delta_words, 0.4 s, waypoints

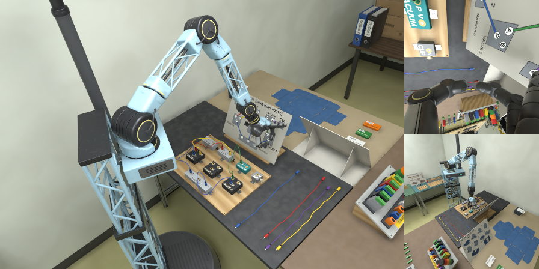R 252 1169 1228, 46 89 -4, 65 -30 70, 18, tips 0 -22 158, 30 125 157, 0 19 160, -30 124 158. Camera 1393, -7 66 75, 99 11 0

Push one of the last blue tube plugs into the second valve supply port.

R right 26 down 6 near 10 tipaway 18 cw 23 tipright 11 close 1t500500499i500500500m500500500r500502498
